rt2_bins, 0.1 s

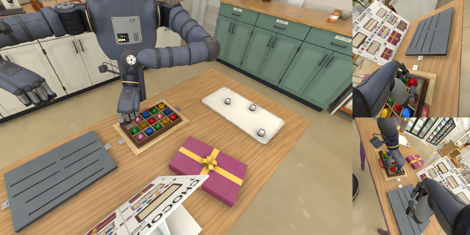R 500 -300 179, 0 0 -100, 50 87 0, 0, tips 17 35 107, 18 58 108, 7 43 74, -10 40 66, -21 39 60. L 493 -81 31, 0 0 -100, -92 39 0, 13, tips 18 -27 107, 17 -65 108, 7 -45 66, -10 -41 59, -21 -40 53. Base. Camera 966 -67 515, -64 26 -72, 33 94 4

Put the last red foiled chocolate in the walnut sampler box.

0 128 128 128 128 128 128 252 128 128 128 128 128 128 128 128 128 128 128 128 128 128 128 128 128 124 128 128 128 230 128 128 128 128 128 128 128 128 128 128 128 128 128 128 128 128 128 128
